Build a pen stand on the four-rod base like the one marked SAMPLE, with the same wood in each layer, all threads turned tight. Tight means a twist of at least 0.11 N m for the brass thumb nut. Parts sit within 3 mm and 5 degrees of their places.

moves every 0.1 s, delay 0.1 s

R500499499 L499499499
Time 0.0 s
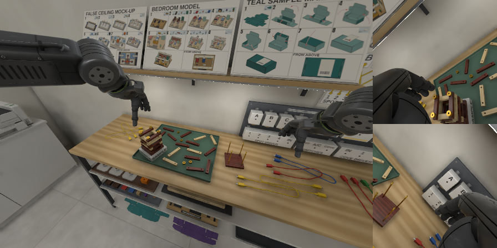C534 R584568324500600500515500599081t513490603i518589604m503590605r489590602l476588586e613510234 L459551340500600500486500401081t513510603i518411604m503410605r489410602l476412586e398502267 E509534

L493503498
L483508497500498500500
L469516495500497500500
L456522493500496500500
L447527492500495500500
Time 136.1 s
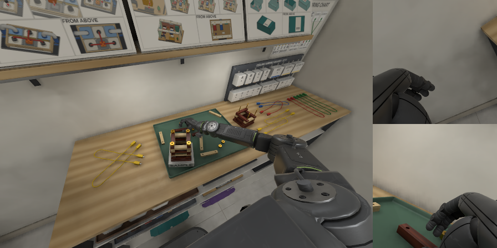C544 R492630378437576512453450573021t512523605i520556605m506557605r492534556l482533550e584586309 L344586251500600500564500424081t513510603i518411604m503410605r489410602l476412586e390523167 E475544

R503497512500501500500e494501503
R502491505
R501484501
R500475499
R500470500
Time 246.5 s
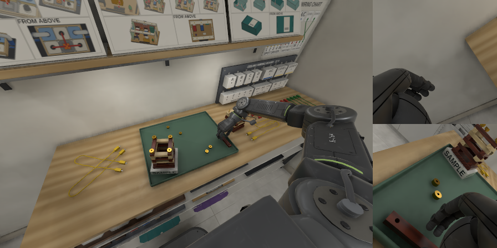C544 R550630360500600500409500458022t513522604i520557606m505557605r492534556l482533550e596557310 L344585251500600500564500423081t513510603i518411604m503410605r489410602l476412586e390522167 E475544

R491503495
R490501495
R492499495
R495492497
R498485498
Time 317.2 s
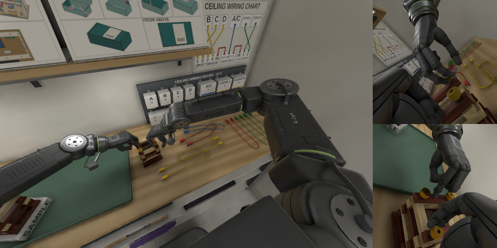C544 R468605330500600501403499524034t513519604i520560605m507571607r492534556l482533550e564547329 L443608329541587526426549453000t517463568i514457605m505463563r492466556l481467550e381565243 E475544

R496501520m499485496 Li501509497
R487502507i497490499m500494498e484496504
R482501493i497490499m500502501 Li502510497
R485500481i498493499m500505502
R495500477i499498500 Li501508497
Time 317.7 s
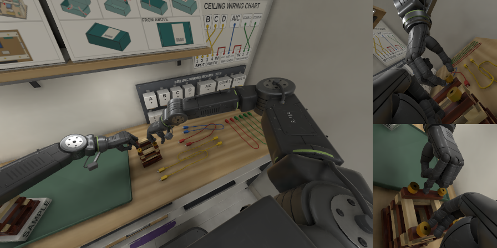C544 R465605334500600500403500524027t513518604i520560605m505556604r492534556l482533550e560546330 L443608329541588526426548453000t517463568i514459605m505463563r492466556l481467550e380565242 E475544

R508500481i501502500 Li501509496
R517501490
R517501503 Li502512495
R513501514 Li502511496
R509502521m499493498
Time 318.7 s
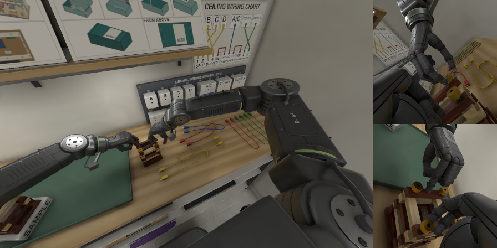C544 R468605334500600500403500524031t513518604i522567606m505557604r492534556l482533550e564547329 L443608329541587526426549453000t517463568i514457605m505463563r492466556l481467550e381565243 E475544

R485500481i498493499m500505501 Li503514494
R495500476i499498500
R508501481i501502500m500502501
R516501490i501503501
R516501503 Li503513494
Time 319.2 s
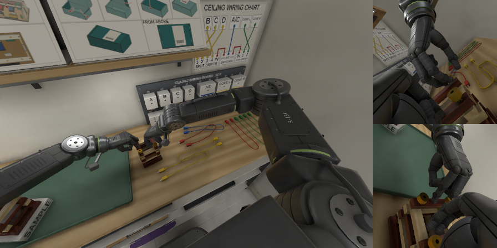C544 R464607328500600501403500524028t513519604i519558605m505560605r492534556l482533550e560547330 L443609329541587526426548453000t517463568i514459605m505463563r492466556l481467550e381566242 E475544

R512501512
R510502520m500492499
R508502524m498488498 Li503515493
R502502523m498485497 Li503515493
R496502519i498495499m498485497 Li504518492
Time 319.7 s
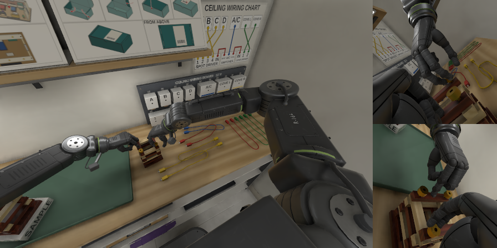C544 R468606331500600500403499523036t513519604i522565606m506569607r492534556l482533550e565547329 L443609329541587526426549453000t517463568i514456606m505463563r492466556l481467550e381566243 E475544

R489502505i497490498m500494498 Li504520491
R485501490i498490498m500502501e484498503 Li504520490
R487500486i498493498m501505501e487497503 Li504518491
Ri499495499 Li503516492
Ri500498500 Li503516493
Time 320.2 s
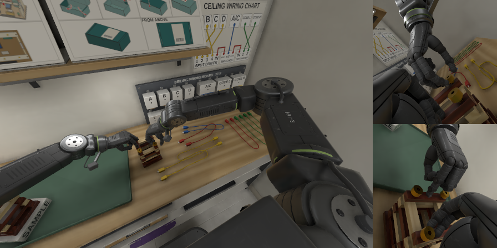C544 R464605332500600500403500524027t513518604i519559604m505558605r492534556l482533550e560546330 L443608329541587526426549453000t517463568i514459605m505463563r492466556l481467550e380565242 E475544

Ri501502501 L501516499
Ri501504501 Li503517492
Li503515493
L501515499
R499501501
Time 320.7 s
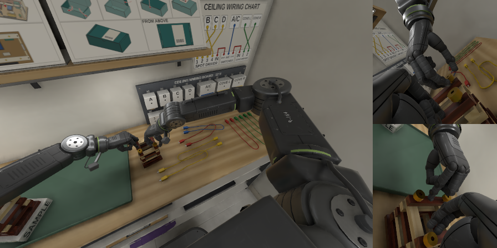C544 R464606331500600500403500524029t513519604i520560605m506560605r492534556l482533550e559546330 L443609329541588526426548453000t517463568i514459605m505463563r492466556l481467550e380566242 E475544

R499502502 Li503516492
R499502502
Li504517492
hold
hold
R499500494
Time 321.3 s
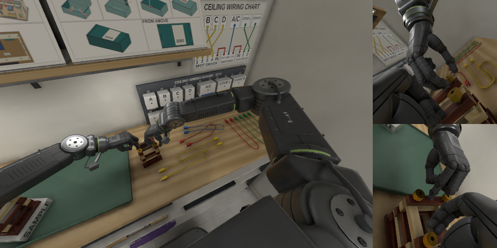C544 R463607331500600500403500524029t513519604i520560605m506560605r492534556l482533550e559547330 L443609329541588526426548453000t517463568i514459605m505463563r492466556l481467550e380566242 E475544

R500500489 Li504517491
R507500488
R514500492
R515501503 Li504518491
R512501512 Li504517492
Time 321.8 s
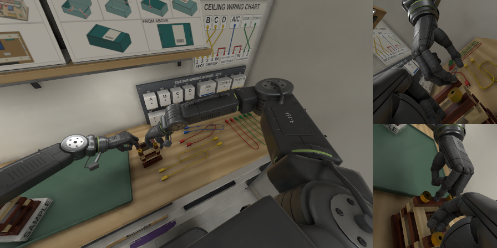C544 R466606328500600501403499524031t513519604i520560605m506565606r492534556l482533550e561547329 L443609329541587526426549453000t517463568i514459605m505463563r492466556l481467550e381566242 E475544

R510501520m499493499
R508502523m498489498 Li504519491
R502502522i499498500m498487498
R494502518i498493500m499489498
R485501505i497490499m500498500 L501515500i504521490
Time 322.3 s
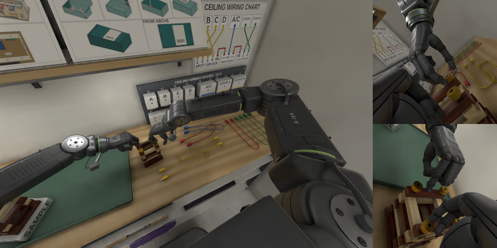C544 R468607334500600500403500524031t513519604i521567606m505558605r492534556l482533550e564547329 L443609329541587526426549453000t517463568i514458605m505463563r492466556l481467550e381566242 E475544

R480500491i498492499m500503500e480497504 Li504520490
R485500480i500498500m500504501
R494500476i501501500
R507500481i501502500
R516501489
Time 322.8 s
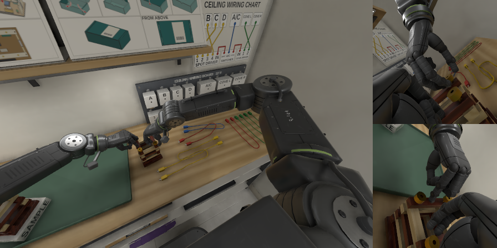C544 R463605329500600501403500524028t513519604i520559605m505560605r492534556l482533550e559544330 L443607329541587526426548453000t517463568i514459605m505463563r492466556l481467550e380565242 E475544

R516501502 Li504520490
R512501512
R509502519
R507502523m499490498 Li504520490
R501502521m499488497 Li504520490
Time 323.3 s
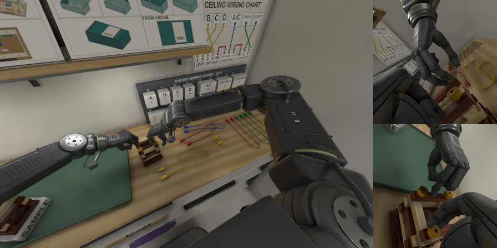C544 R468604331499600500403499524034t513519604i522563605m505568607r492534556l482533550e564545329 L444607329541587526426549453000t517463568i514458605m505463563r492466556l481467550e380565242 E475544

R494502518m500490497
R486502505i497490499m500498499
R480501492i498492499m500502501e480498505
R485500481i499498500e485496503 Li504520489
R494500476i500501500m500503501
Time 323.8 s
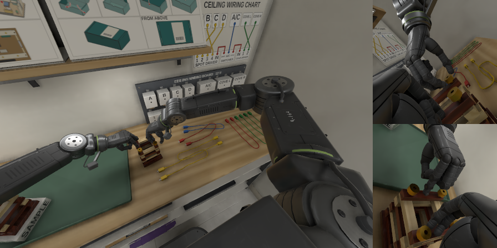C544 R464605333500600500403500524027t513518604i520558605m505558605r492534556l482533550e560546329 L443608329541588526426548453000t517463568i514459605m505463563r492466556l481467550e380565242 E475544

R507501480
R515500489
R516501502
R512501512
R509501519m500494499
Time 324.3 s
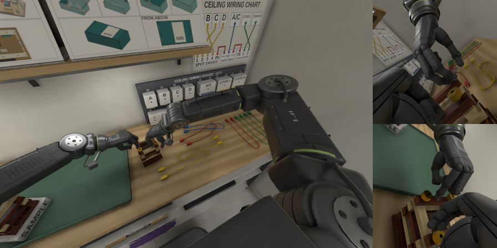C544 R467605328500600501403499524032t513519604i520560605m506567606r492534556l482533550e562544329 L443607329541587526426549453000t517463568i514458605m505463563r492466556l481467550e380565242 E475544

R506502523m499490498
R501502522m499487497
R494502519i498495500m499488497 Li505524488
R486502506i497491499m500497499 Li505524487
R480501492i498492499m500502501 Li505522488
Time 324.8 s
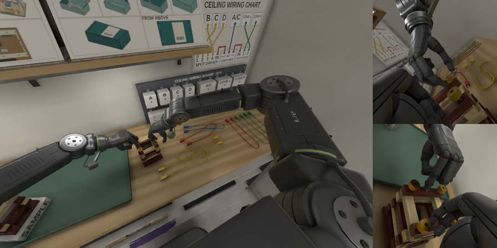C544 R467605335500600500403500524029t513518604i520563606m505556604r492534556l482533550e563545329 L443607329541587526426549453000t517463568i514459605m505463563r492466556l481467550e380565242 E475544

R485500481i500498500m500504501 Li505522488
R494500476i501501500m500503501e494496501
R506500480e506496499
R515501489i500501500
R516501501
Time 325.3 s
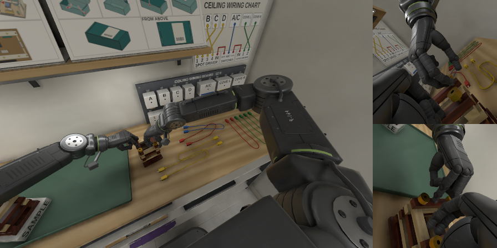C544 R464606328500600501403500524029t513519604i520560605m505560605r492534556l482533550e559545330 L443608329541587526426548453000t517463568i514459605m505463563r492466556l481467550e380565242 E475544

R512501512
R509501519m499494499
R506502523m498490498
R501502522m498487498
R494502518m499489498
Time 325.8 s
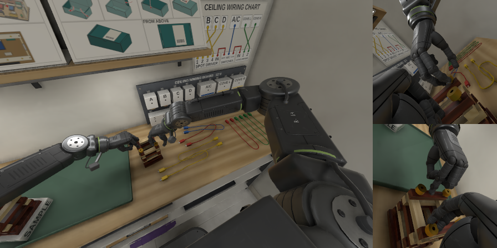C544 R468607333500600500403500524034t513519604i522567606m505563606r492534556l482533550e564546329 L444609329541587526426549453000t517463568i514458605m505463563r492466556l481467550e381566243 E475544

R485501506i497490499m500497499
R480501492i498491499m501502500
R484500481i500498500m501504501
R494501475i501501500 Li505521488
R507500480
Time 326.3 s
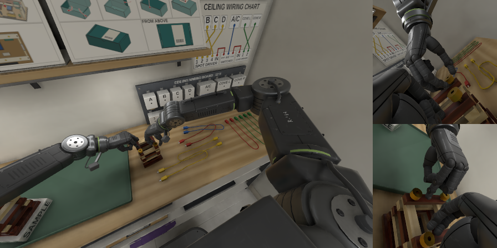C544 R463607331500600500403500524028t513519604i519558605m506559605r492534556l482533550e559546330 L443609329541587526426548453000t517463568i514460605m505463563r492466556l481467550e380566242 E475544

R515500489 Li504521489
R515500502i500501500 Li505521488
R511501512e510496497
R509501519m499494499
R507502523m498491498 Li505522488
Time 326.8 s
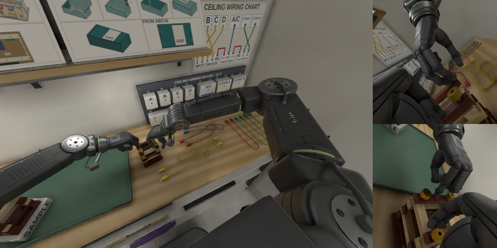C544 R467606329500600501403499524033t513519604i520560605m507569607r492534556l482533550e563546329 L443609329541587526426549453000t517463568i514458605m505463563r492466556l481467550e381566242 E475544

R501502522m498488497
R494502518i498494500m499488497
R488501504i497490499m500497499
R484500489i498491499m500502501 Li505524487
R487500486
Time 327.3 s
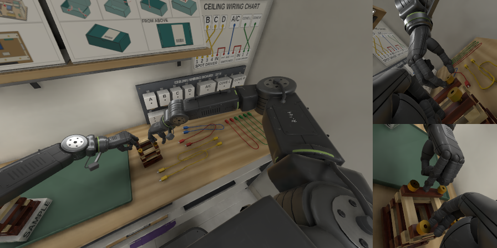C544 R466607334500600500403500524028t513518604i520560605m505557604r492534556l482533550e561545329 L443609329541587526426549453000t517463568i514459605m505463563r492466556l481467550e380566242 E475544

Rm500503501
Ri500501500
Ri501503500 Li505523487
hold
hold
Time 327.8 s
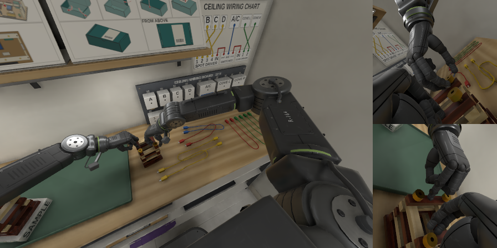C544 R463607331500600500403500524028t513519604i520559605m505560605r492534556l482533550e559546330 L443609329541587526426548453000t517463568i514460605m505463563r492466556l481467550e380566242 E475544

R499501495
R501501489
R507501488
R514500492499500500500
R514500503
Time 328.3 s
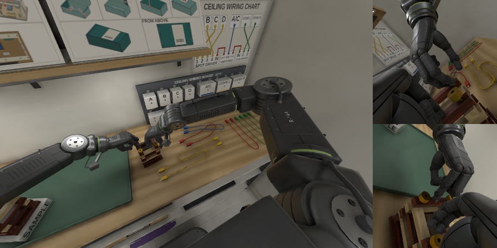C544 R465607328500600501403500524030t513519604i520560605m505562605r492534556l482533550e559546330 L443609329541587526426548453000t517463568i514459605m505463563r492466556l481467550e380566242 E475544

R511501512
R509501520m499492498
R507502522i500500501m499488498e506495498
R501501522m499486497e498496500
R494501518i497492499m500488497
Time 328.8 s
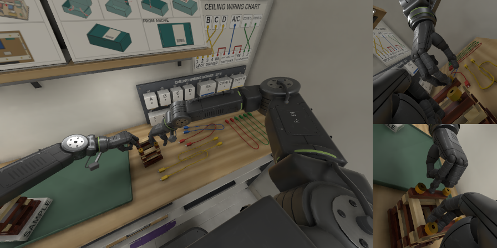C544 R469606333500600499403500524034t513519604i523569606m505562605r492534556l482533550e564545329 L444608329541587526426549453000t517463568i514458605m505463563r492466556l481467550e381565243 E475544

R485501506i496488499m500498500
R480501492i497491498m500503501
R484501480i499498500
R494500475i501502500m500503501
R506500480
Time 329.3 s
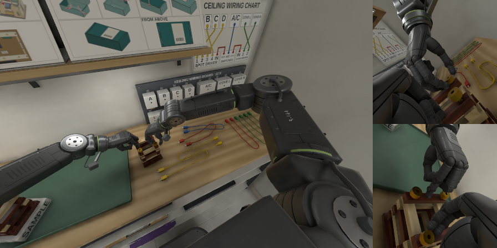C544 R463606332500600500403500524027t513519604i519558605m505559605r492534556l482533550e559545330 L443608329541587526426548453000t517463568i514460605m505463563r492466556l481467550e380565242 E475544

R515500489 Li505522487
R515501502 Li505522488
R512501512
R509501520m499492498
R507501523m499488497 Li505522488
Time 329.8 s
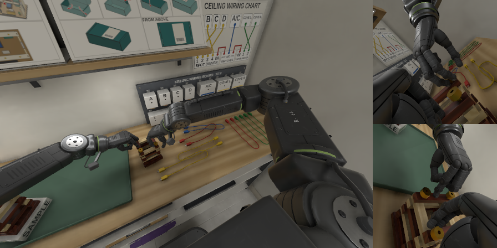C544 R468606330499600500403499524034t513519604i520560605m507570607r492534556l482533550e563545329 L444608329541587526426549453000t517463568i514458605m505463563r492466556l481467550e381565242 E475544

R501501522m499486497e499495500
R494502518i497492499m499489497e492495502
R485502506i496489499m500499500e484497504
R480501492i498491499m500503501 Li505522487
R485500480i500498500
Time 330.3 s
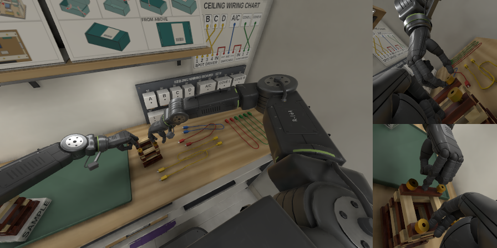C544 R466606335500600499403500524027t513518604i519559605m505556604r492534556l482533550e561544329 L443608329541587526426548453000t517463568i514460605m505463563r492466556l481467550e380565242 E475544

R494500475i501501501m500503501
R507501480 Li505523487
R515501489i500502500 Li505523487
R515501502
R512501512
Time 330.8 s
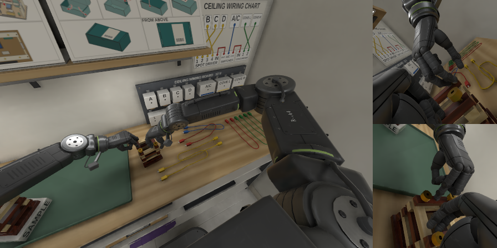C544 R466606328500600500403500524031t513519604i520560605m505565606r492534556l482533550e561545329 L443608329541587526426549453000t517463568i514459605m505463563r492466556l481467550e380565242 E475544

R509501520m500492498 Li505523487
R507502523m499488498
R501502522i499498500m499486497 Li505524487
R494502518i497492499m499488497 Li505525486
R485501506i497489499m500499500
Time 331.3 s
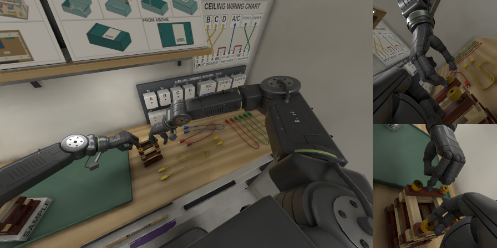C544 R468606335500600500403500524032t513518604i521568606m505558604r492534556l482533550e564545329 L443608329541587526426549453000t517463568i514458605m505463563r492466556l481467550e380566242 E475544

R480500492i498491499m500503501e480496504
R484500480i500498500
R494500475i501501500
R507501480i501503500m500501500
R515500489m500501500
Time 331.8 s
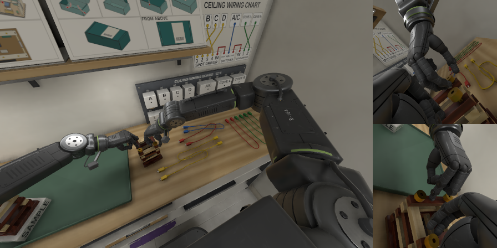C544 R464606330500600500403500524028t513519604i520558605m505559605r492534556l482533550e558543330 L443607329541587526426548453000t517463568i514460605m505463563r492466556l481467550e380565242 E475544

R515501502
R512501512
R509501519m499492499
R507501523m498488498
R501501522i499498500m498486497
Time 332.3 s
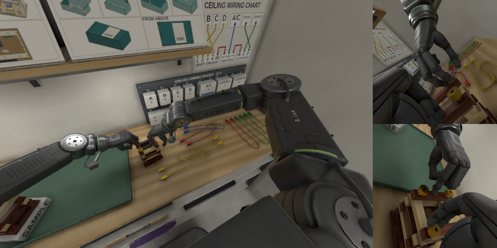C544 R468605331499600500403500524035t513519604i522564605m506569607r492534556l482533550e564544329 L444607329541587526426549453000t517463568i514458605m505463563r492466556l481467550e381565243 E475544

R494502519i497492500m499488497
R485502506i496488500m500498500 Li505525486
R480501492i498491499m501503501e480497505
R484500480i500498499 Li505523486
R494500475i501502500 Li505522487
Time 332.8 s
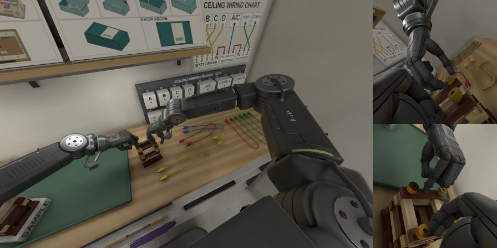C544 R464607334500600499403500524027t513518604i519557605m505558605r492534556l482533550e560545329 L443608329541588526426548453000t517463568i515461604m505463563r492466556l481467550e380566242 E475544

R507501480
R515500489
R515500502 Li505522487
R512501512
R509501519m499492499
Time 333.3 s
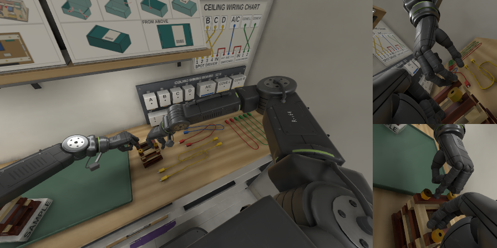C544 R467607329499600500403499524033t513519604i520560605m506568606r492534556l482533550e562545329 L443609329541587526426548453000t517463568i514460605m505463563r492466556l481467550e380566242 E475544

R507501522m498488498
R501501522m498486497
R495502520m499486497
R488502507i496491499 Li505525486
R485501491i497491498m500501500e485496503
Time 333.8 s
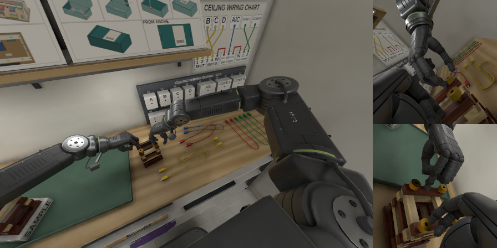C544 R467608335500600499403500524029t513518604i521564606m505556604r492534556l482533550e563545329 L443609329541587526426549453000t517463568i514459605m505463563r492466556l481467550e380566242 E475544

R487500486i499496499m500505501e488496502
Ri499498500e493498501
Ri500501500m500503501 L499516499
R498500499
Ri501502500
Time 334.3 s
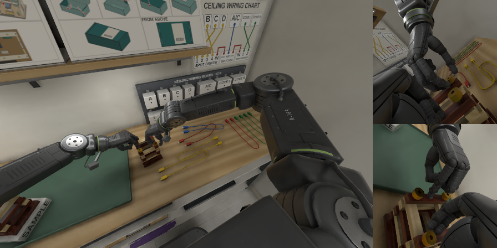C544 R464606332500600500403500524028t513519604i519558605m505560605r492534556l482533550e559543330 L443608329541587526426548453000t517463568i515460604m505463563r492466556l481467550e380565242 E475544

hold
hold
R497501500
hold
hold
hold
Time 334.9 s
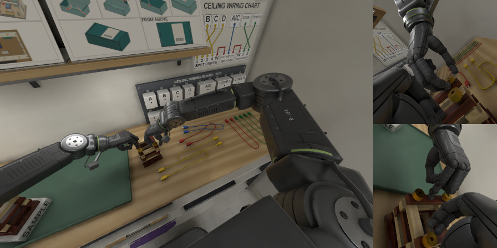C544 R463606332500600500403500524029t513519604i520560605m505560605r492534556l482533550e558543330 L443608329541588526426548453000t517463568i515460604m505463563r492466556l481467550e380565242 E475544

hold
Rt500505500i500496500m500495500
hold
Rm500495500
Rt500504500i500496500m500495500 Li505522488
Rt500503500m500495500
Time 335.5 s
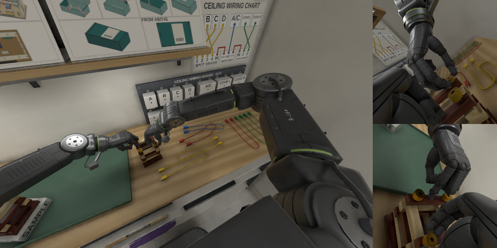C544 R463606331500600500403500524020t513523604i520556605m505555605r492534556l482533550e558543330 L443608329541588526426548453000t517463568i514460604m505463563r492466556l481467550e380565242 E475544

Rt500503500i500496500m500495500
Rt500504500i500496500m500500499 L499515499i504521488
Ri500496500m500501499
Rt500499500i500496500
Ri500496500
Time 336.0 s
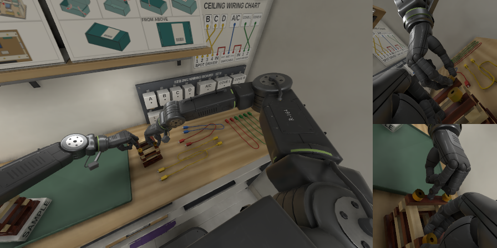C544 R463606331500600500403500524013t513527605i520550605m505554605r492534556l482533550e558543330 L443608329541588526426548453000t517463568i515460605m505463563r492466556l481467550e380565242 E475544

Rt500501500i499500500
Rt501513496i499496498m500495498r500500498l501500499
Rt501520493i498493497m500492497l501500498
Rt501518494r500500497
Rt502520492i498491496m499491496l500500498
Rt502523490i498489495m499489495r500500498l500500498 Li504521488
Rt503524489i498488495r500500498
Rt503526488m500488495r500500498l501500498
Rt504529486i497487495m500487494r500500498 Li505521488
